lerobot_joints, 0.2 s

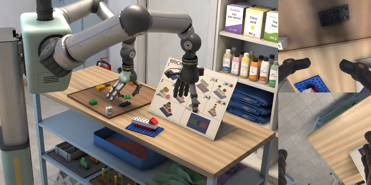R joints 132 40 -134 98 -71 29 51, 550 -302 1143, 0 0 -100, 0 100 0, 126, tips 0 -75 145, 23 74 147, 0 74 147, -23 74 147. L joints 103 44 -123 116 -64 -2 -10, 451 229 946, -1 0 -100, 98 19 -1, 44, tips 0 32 130, 23 -103 129, 0 -29 131, -23 -102 129. Torso joints 822. Base. Camera -65 -1720 1835, 26 88 -39, 96 -28 1
{"right_j1.pos": 132.0, "right_j2.pos": 39.7, "right_j3.pos": -133.9, "right_j4.pos": 98.2, "right_j5.pos": -71.4, "right_j6.pos": 28.7, "right_j7.pos": 50.9, "right_grip.pos": 100, "right_thumb_x.pos": 0.0, "right_thumb_y.pos": -75.3, "right_thumb_z.pos": 145.1, "right_index_x.pos": 23.0, "right_index_y.pos": 73.6, "right_index_z.pos": 146.7, "right_middle_x.pos": 0.0, "right_middle_y.pos": 73.6, "right_middle_z.pos": 146.7, "right_ring_x.pos": -23.0, "right_ring_y.pos": 73.6, "right_ring_z.pos": 146.7, "left_j1.pos": 103.3, "left_j2.pos": 43.8, "left_j3.pos": -123.5, "left_j4.pos": 116.4, "left_j5.pos": -64.0, "left_j6.pos": -1.6, "left_j7.pos": -9.8, "left_grip.pos": 35, "left_thumb_x.pos": 0.0, "left_thumb_y.pos": 32.4, "left_thumb_z.pos": 130.3, "left_index_x.pos": 23.0, "left_index_y.pos": -102.6, "left_index_z.pos": 128.9, "left_middle_x.pos": 0.0, "left_middle_y.pos": -29.1, "left_middle_z.pos": 130.7, "left_ring_x.pos": -23.0, "left_ring_y.pos": -102.3, "left_ring_z.pos": 128.9, "t1.pos": 821.7, "forward.pos": 0.0, "left.pos": 0.0, "turn_left.pos": 0.0}

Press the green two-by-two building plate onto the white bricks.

{"right_j1.pos": 132.0, "right_j2.pos": 39.6, "right_j3.pos": -133.9, "right_j4.pos": 98.1, "right_j5.pos": -71.4, "right_j6.pos": 28.7, "right_j7.pos": 50.9, "right_grip.pos": 100, "right_thumb_x.pos": 0.0, "right_thumb_y.pos": -75.3, "right_thumb_z.pos": 145.1, "right_index_x.pos": 23.0, "right_index_y.pos": 73.6, "right_index_z.pos": 146.8, "right_middle_x.pos": 0.0, "right_middle_y.pos": 73.6, "right_middle_z.pos": 146.8, "right_ring_x.pos": -23.0, "right_ring_y.pos": 73.6, "right_ring_z.pos": 146.8, "left_j1.pos": 102.8, "left_j2.pos": 48.5, "left_j3.pos": -123.6, "left_j4.pos": 114.5, "left_j5.pos": -64.6, "left_j6.pos": -2.0, "left_j7.pos": -20.3, "left_grip.pos": 36, "left_thumb_x.pos": 0.0, "left_thumb_y.pos": 35.1, "left_thumb_z.pos": 131.8, "left_index_x.pos": 23.0, "left_index_y.pos": -102.7, "left_index_z.pos": 129.9, "left_middle_x.pos": 0.0, "left_middle_y.pos": -28.6, "left_middle_z.pos": 130.5, "left_ring_x.pos": -23.0, "left_ring_y.pos": -103.3, "left_ring_z.pos": 128.9, "t1.pos": 821.5, "forward.pos": 0.0, "left.pos": 0.0, "turn_left.pos": 0.0}
